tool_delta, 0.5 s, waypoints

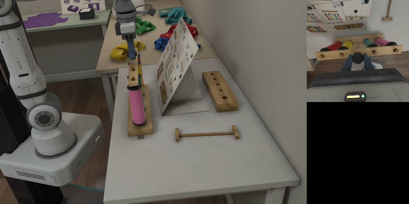R -112 376 954, 0 100 0, 5 0 -100, 32. Camera 623, -5 53 85, 100 9 0

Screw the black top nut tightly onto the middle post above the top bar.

R499500511500500500494
